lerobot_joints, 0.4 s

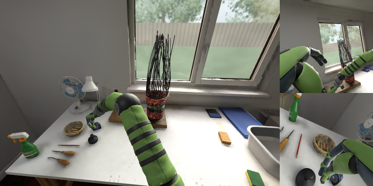R joints -6 51 -19 75 38 23 -64, 819 -243 140, 5 1 -100, 91 42 5, 0, tips 13 33 146, 25 43 144, 2 44 144. L joints 15 31 21 64 50 78 -66, 666 150 559, -15 -72 -68, -42 67 -61, 118, tips 15 27 141, 23 -110 144, 6 -110 144. Torso joints 580. Head -40 29. Camera 44 -58 840, 67 -56 -49, -64 -77 0
{"right_j1.pos": -6.1, "right_j2.pos": 50.7, "right_j3.pos": -18.8, "right_j4.pos": 75.0, "right_j5.pos": 38.3, "right_j6.pos": 23.4, "right_j7.pos": -64.1, "right_grip.pos": 0, "right_thumb_x.pos": 12.7, "right_thumb_y.pos": 32.9, "right_thumb_z.pos": 145.7, "right_index_x.pos": 24.5, "right_index_y.pos": 43.0, "right_index_z.pos": 143.6, "right_middle_x.pos": 2.2, "right_middle_y.pos": 43.6, "right_middle_z.pos": 144.3, "left_j1.pos": 15.3, "left_j2.pos": 30.7, "left_j3.pos": 20.6, "left_j4.pos": 63.9, "left_j5.pos": 49.7, "left_j6.pos": 77.8, "left_j7.pos": -65.6, "left_grip.pos": 100, "left_thumb_x.pos": 15.1, "left_thumb_y.pos": 27.5, "left_thumb_z.pos": 140.9, "left_index_x.pos": 23.1, "left_index_y.pos": -110.2, "left_index_z.pos": 143.8, "left_middle_x.pos": 6.1, "left_middle_y.pos": -110.3, "left_middle_z.pos": 143.7, "t1.pos": 580.0, "pan.pos": -40.1, "tilt.pos": 29.0}

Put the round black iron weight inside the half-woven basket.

{"right_j1.pos": -5.8, "right_j2.pos": 51.4, "right_j3.pos": -18.1, "right_j4.pos": 75.3, "right_j5.pos": 38.5, "right_j6.pos": 22.4, "right_j7.pos": -64.5, "right_grip.pos": 42, "right_thumb_x.pos": 13.4, "right_thumb_y.pos": 4.3, "right_thumb_z.pos": 144.5, "right_index_x.pos": 24.8, "right_index_y.pos": 73.6, "right_index_z.pos": 144.2, "right_middle_x.pos": 3.1, "right_middle_y.pos": 72.4, "right_middle_z.pos": 143.8, "left_j1.pos": 15.3, "left_j2.pos": 30.7, "left_j3.pos": 20.6, "left_j4.pos": 63.9, "left_j5.pos": 49.7, "left_j6.pos": 77.8, "left_j7.pos": -65.6, "left_grip.pos": 100, "left_thumb_x.pos": 15.1, "left_thumb_y.pos": 27.5, "left_thumb_z.pos": 140.9, "left_index_x.pos": 23.2, "left_index_y.pos": -110.2, "left_index_z.pos": 143.8, "left_middle_x.pos": 6.1, "left_middle_y.pos": -110.3, "left_middle_z.pos": 143.7, "t1.pos": 580.0, "pan.pos": -40.1, "tilt.pos": 29.0}
